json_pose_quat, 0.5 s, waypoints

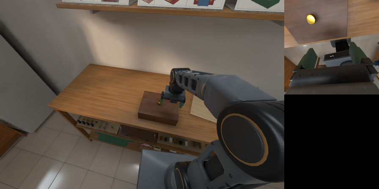R 397 60 1090, 0 0 -100, -10 -99 0, 94. Base. Camera 18 176 1569, 66 8 -75, 13 -99 0
{"arm": {"position": [0.397, 0.060, 1.090], "rotation": [0.001, -0.999, 0.050, 0.000], "gripper": 0.094}, "base": [0.000, 0.000, 0.000]}

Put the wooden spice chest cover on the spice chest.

{"done": true}
